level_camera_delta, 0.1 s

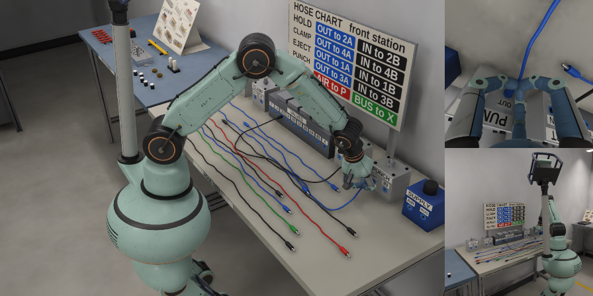R 390 964 1166, 32 93 17, -47 0 88, 0, tips 0 -9 133, 7 4 132, -3 4 133. Base. Camera 1004, -4 56 83, 100 7 0

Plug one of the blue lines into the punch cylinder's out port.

R499499499500500500510t500512488i485491484m514490482
